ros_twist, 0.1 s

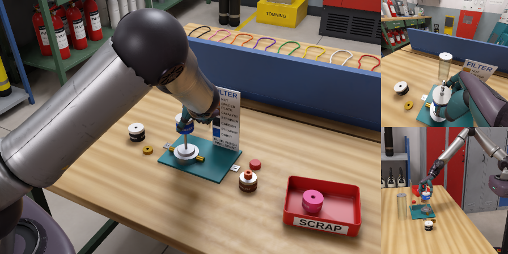R 606 106 132, -11 49 -87, 98 22 0, 27, tips 16 17 125, 15 73 126, 6 44 64, -10 42 57, -22 41 52. Base. Camera -23 -532 762, 58 57 -59, 68 -73 -5

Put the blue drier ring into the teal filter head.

twist: {linear: {x: 0.000, y: 0.001, z: -0.118}, angular: {x: 0.01, y: 0.02, z: 0.02}}
gripper: {position: 0.012}
thumb: {thumb_x: 0.000, thumb_y: 0.000, thumb_z: 0.000}
index: {index_x: 0.000, index_y: 0.000, index_z: 0.000}
middle: {middle_x: 0.000, middle_y: 0.000, middle_z: 0.000}
ring: {ring_x: 0.000, ring_y: 0.000, ring_z: 0.000}
little: {little_x: 0.000, little_y: 0.000, little_z: 0.000}
cmd_vel: {linear: {x: 0.000, y: 0.000}, angular: {z: 0.00}}
